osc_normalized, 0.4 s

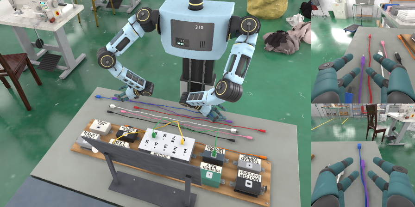R 144 -441 55, -2 -91 -42, -100 2 1, 43, tips 18 -29 130, 19 30 131, -19 18 131, -19 -18 131. L 150 193 51, -10 90 -42, 99 11 0, 44, tips 19 30 131, 19 -30 131, -19 -14 131, -19 14 131. Base. Camera 1119 225 1085, -65 -29 -70, -33 94 -7

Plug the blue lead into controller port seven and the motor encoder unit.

[-0.002, -0.229, -0.083, -0.007, -0.001, 0.090, 0.23, 0.000, 0.000, 0.000, 0.000, 0.000, 0.000, 0.000, 0.000, 0.000, 0.000, 0.000, 0.000, -0.018, 0.103, -0.115, 0.003, -0.003, -0.054, 0.21, 0.000, 0.000, 0.000, 0.000, 0.000, 0.000, 0.000, 0.000, 0.000, 0.000, 0.000, 0.000, 0.000, 0.000, 0.000]
